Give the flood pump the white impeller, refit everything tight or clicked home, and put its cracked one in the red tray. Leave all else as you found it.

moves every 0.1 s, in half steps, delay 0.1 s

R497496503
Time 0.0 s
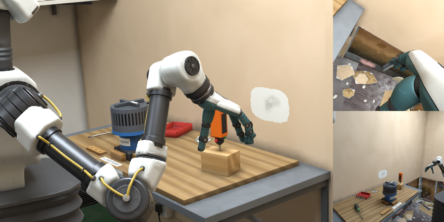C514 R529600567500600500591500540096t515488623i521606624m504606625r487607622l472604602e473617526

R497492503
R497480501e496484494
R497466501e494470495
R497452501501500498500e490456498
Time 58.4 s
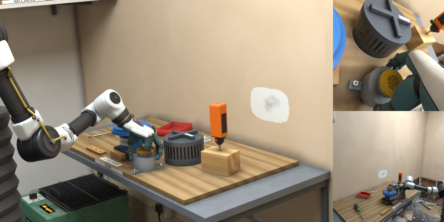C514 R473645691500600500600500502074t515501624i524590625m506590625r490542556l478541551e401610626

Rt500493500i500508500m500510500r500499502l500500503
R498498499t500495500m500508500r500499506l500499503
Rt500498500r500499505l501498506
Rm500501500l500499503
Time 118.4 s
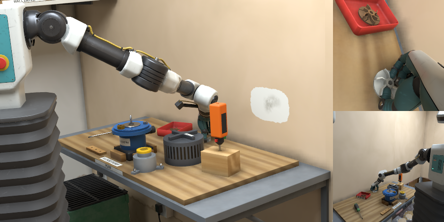C514 R526657763500600500503500600009t517529607i518564608m507544574r490540566l478539560e481574683

Rt500498499i500498499
Rt501502498i501497498m500500497r500501498l500500498
Rt501507498i501497498r500500497l501500497
Rm500500497
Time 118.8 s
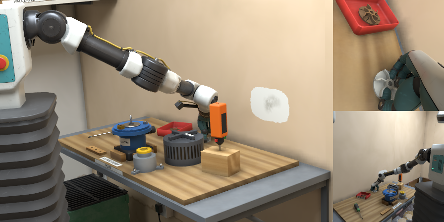C514 R526657763500600500503500600009t517529606i518562606m507544573r490541565l478539559e481574683

Rt500506498i500494499m500500497r500500497l501501497
Rt500506498m500500497r500500497
R496490498t500506498i501493498m500500497l501501498
R496482498m500500497r500500497l500500498
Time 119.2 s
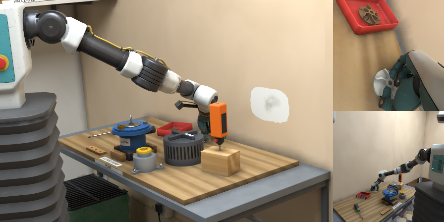C514 R526657763500600500503500600007t518530606i518562607m507544569r490540561l479540555e481574683

R495468502t500507497i501492497m500500497l500500498
R489460504
R473450512m500500497r500501498l500501498
R451442522
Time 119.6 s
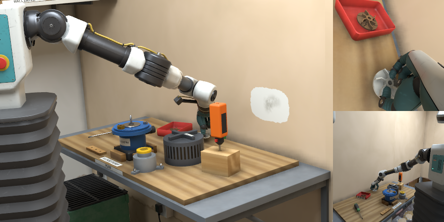C514 R525652764500600500503500600007t518531607i518562608m507544566r490540559l479540553e484570680

R432436533
R421434539m500501499r500501499l500501499
R415432543
R415432543
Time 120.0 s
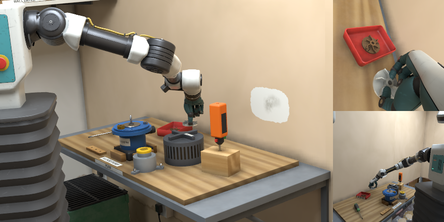C514 R512640770500600500502500600007t518531607i518562608m507544563r490542557l478541551e489559677

R424438538r499501499
R441452528
R462468516
R482484505
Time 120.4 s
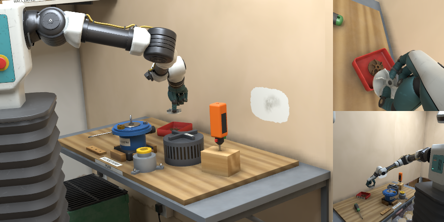C514 R498629778500600500503500600007t518531607i518562608m507545563r490542556l478542551e491551679

hold
hold
hold
B499501498
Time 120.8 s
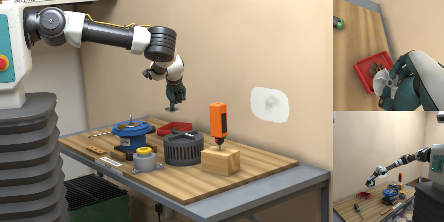C514 R498629778500600500503500600007t518531607i518562608m507545563r490542556l478542551e491551679

B495503490
B489508477
B482513462
B476518450
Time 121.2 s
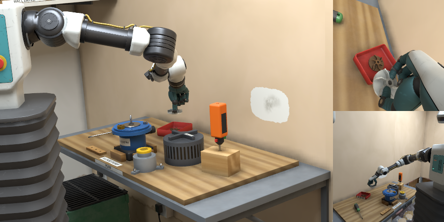C514 R501630770500600499507501600007t518531607i518562608m507545563r490542556l478542551e490551672

B471521440
B467524432
B465526426
B465527425
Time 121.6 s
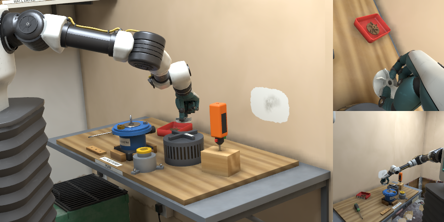C514 R510629722500600500528500596007t518531607i518562608m507545563r490542556l478542551e477550628

B466526428
B468524433
B472522440
B477518451
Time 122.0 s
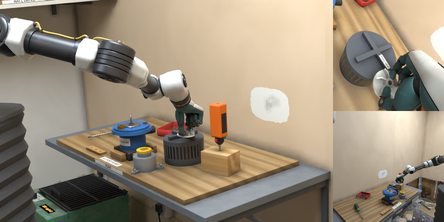C514 R508628678500600500547500588007t518531607i518562608m507545563r490542556l478542551e458551593

Rt499506497i502492495 B483513463
B490507478
hold
hold
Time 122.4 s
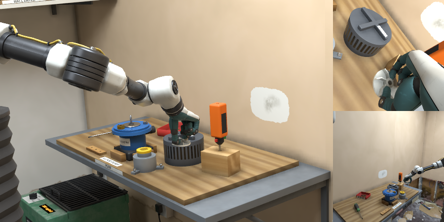C514 R504628662500600500553500585007t518531607i518561608m507545563r490542556l478542551e449551581

hold
hold
hold
hold
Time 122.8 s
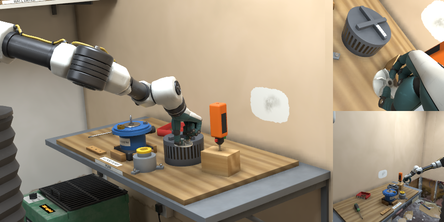C514 R506629663500600500553500585007t518531607i518561608m507545563r490542556l478542551e449551581

hold
hold
hold
hold
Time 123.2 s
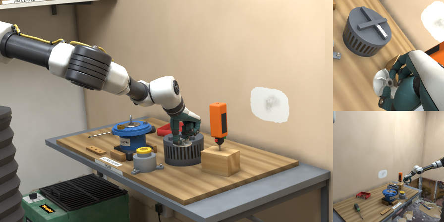C514 R505629663500600500553500585007t518531607i518561608m507545563r490542556l478542551e449551581

hold
R480488524500498500500
R463480547500494500500
R448472571500492500500
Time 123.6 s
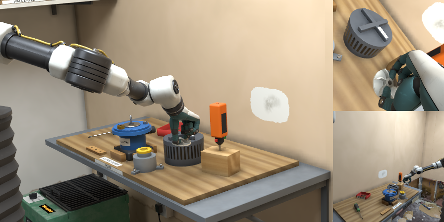C514 R503627667500600500552500586007t518531607i518561608m507545563r490542556l478542551e448556581

R446470581500492500500
R442470588500492500500
R442470590500490500500
R441470587500490500500
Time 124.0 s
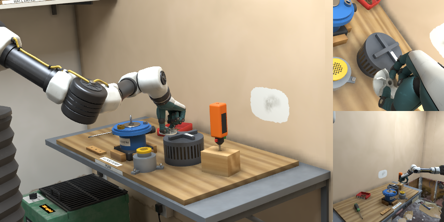C514 R493622682500600500547500588007t518531607i518561608m507545563r490542556l478542551e443572588

R441470585500490500500
R441468587500490500500
R441468587498492499500
R441470585498492499500t498506497
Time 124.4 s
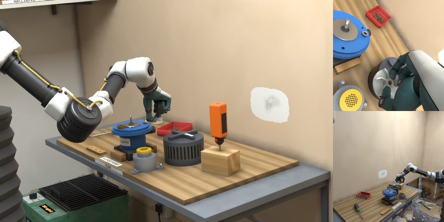C514 R482617699500600500541500591007t518531607i518561608m507545563r490542556l478542551e435590607

R441470585500490500500
R441470585500490500500
R442472584501490498500
R445492578501492498500
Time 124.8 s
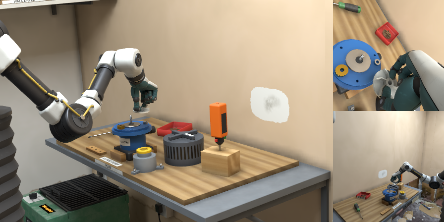C514 R469611719500600500535500594007t518531607i518561608m507545563r490542556l478542551e422598637

R450514572500492500500
R460532554500492500500
R471534540
R485524519
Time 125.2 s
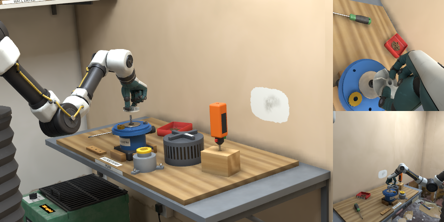C514 R462615730500600500530500595007t518531607i518561608m507545563r490542556l478542551e414599648

hold
hold
R496496498500498500500
hold
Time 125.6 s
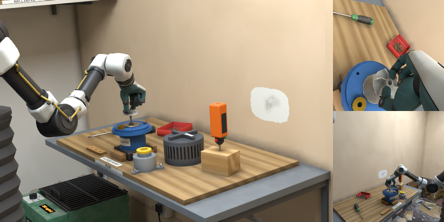C514 R461618731500600500530500595007t518531607i518561608m507545563r490542556l478542551e411599650

hold
R498498499500500496500
R498502499499500488500
R496506500499500488500
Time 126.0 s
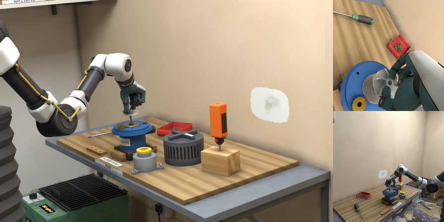C514 R461618732502600500529500596007t518531607i518561608m507545563r490542556l478542551e411599650

R496506500
R498508499499500497500
R499510497
R498510499
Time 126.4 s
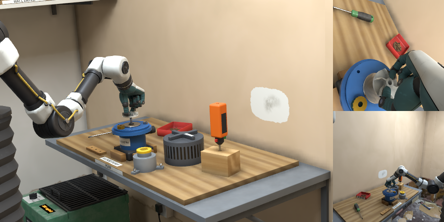C514 R461620732506600499529499596007t518531607i518561608m507545563r490542556l478542551e408601650

R498508499
R496508500
R496508498
R496508498
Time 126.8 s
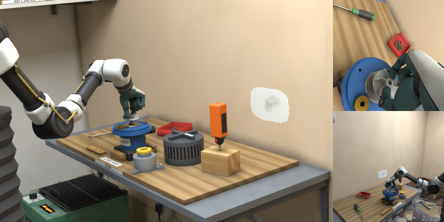C514 R461622732506600499529499596007t518531607i518561608m507545563r490542556l478542551e408601649

R498508499
R498510499
R498510499
R496508498
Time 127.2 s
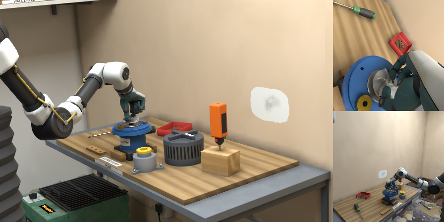C514 R461625732506600499529499596007t518531607i518561608m507545563r490542556l478542551e407602649

R496506498
R496506498
hold
hold
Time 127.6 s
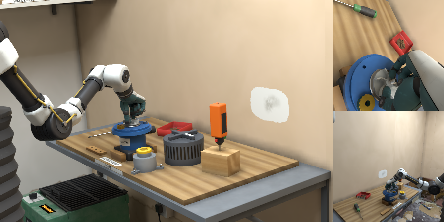C514 R461627732506600499529499596007t518531607i518561608m507545563r490542556l478542551e407602648

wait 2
R497498501500502500500t498504499i501494497
Rt499501500i500499500
Rt500498500i500502500
R498496499t500496500i500504500
R498486499t499494500i499507500m500500501r500500501l500500501
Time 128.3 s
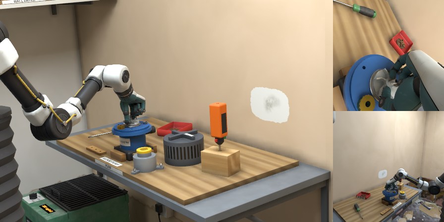C514 R461627732506600499530499595009t518530607i518562608m507545563r490542556l478542551e407602648

R498470499t499494500i499507500m500499505r500500503l501498503
R498458499i499504500m500498507r500499503l500499503
R504454500500498500500t500500499m500499507r500498507l501498505
R529466504500494504500i500499500m500500506l500499503
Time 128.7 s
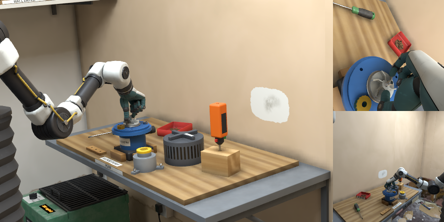C514 R461623732506600499530499595018t517524607i517569608m507544567r490542559l478540553e407601649

R554480507501488507500t500502500r500500504
R561492506502488510500m500500503r500500502l500500502
R552496506503490508500r500500502
R527496503l501500502
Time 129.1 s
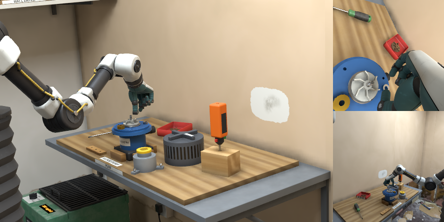C514 R471619733501600500523500597015t517525607i517568608m507543574r490541565l478539557e419594651

R508494501
R496494498500500500500l501500501
R496496498
hold
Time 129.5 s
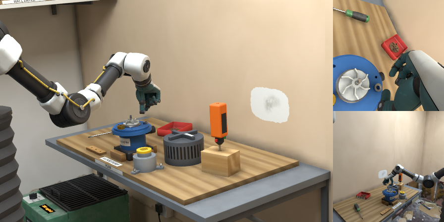C514 R474619733500600500521500598015t517526607i517568608m507543574r490540566l479539559e421593651

R498516499
R498546499
R495560498
R496546498
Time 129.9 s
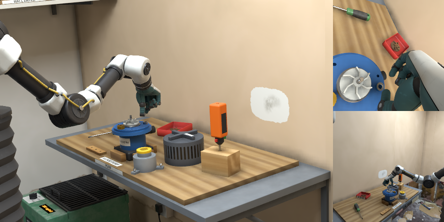C514 R474623733499600500522500598015t517526607i517568608m507543574r490540566l479539559e420593651

R496524498
hold
hold
Rt500505500i500495501
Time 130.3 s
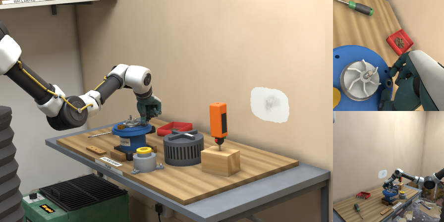C514 R474630733500600500522500598015t517526607i517568607m507543574r490540566l479539559e419595650

hold
hold
Ri500495500
Rt500501500i500495500
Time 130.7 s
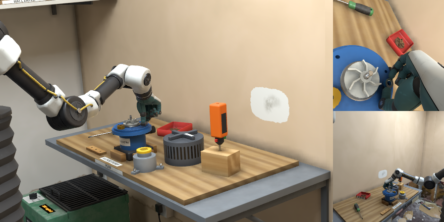C514 R473630733500600500522500598008t517530607i518563608m507543574r490540566l479539559e419594650

Rt500502500
Rt500499500i500499500
Rt500501499i500498499m500500499r500500499
Rt501503498i501496498m500500497r500500497l500500498
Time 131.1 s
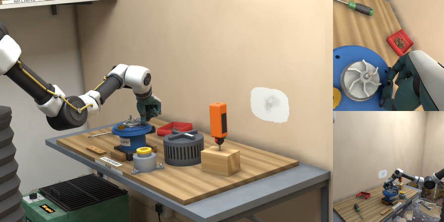C514 R473630733500600500522500598006t517531607i518560608m507543574r490540566l479539559e419595650

Rt501505497i501495497
Rm500500497r500500497l501500497
Rt500505498i501494498m500500497r500500497
Rm500500497l501501498
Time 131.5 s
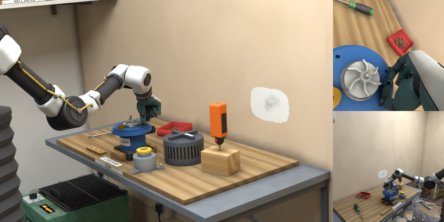C514 R473630733500600500522500598004t518532606i518560607m507543571r490540563l479539556e419595650

Rm500500497r500500497l500500498
R498498499500498500500m500500497l500500498
Rm500500497r500501497l500500498
hold
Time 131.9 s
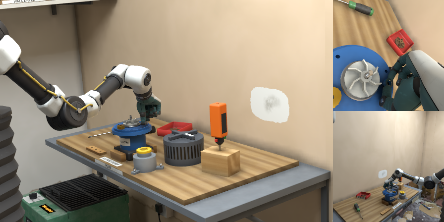C514 R473630733499600500521500598004t518532606i518560607m507543567r490540560l479540554e419594650

Rm500500497r500501498l500501498
hold
Rm500501498r500501498
R498496499
R498492499m500502499r500501499l500501499
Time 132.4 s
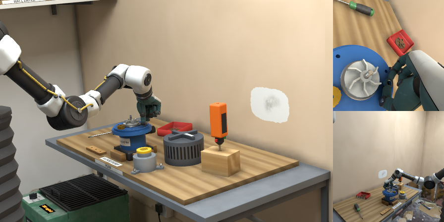C514 R474630733499600500521500598004t518532606i518560607m507544563r490542557l478541552e419594650

R498480499
R498466499
R496454500
R496448500
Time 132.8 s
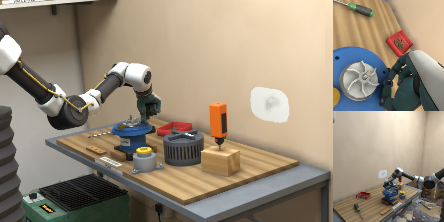C514 R474626733499600500521500598005t518532606i518560608m507545562r490542556l478542551e420594651

R482452496
R455468493
R436484491
R434494490
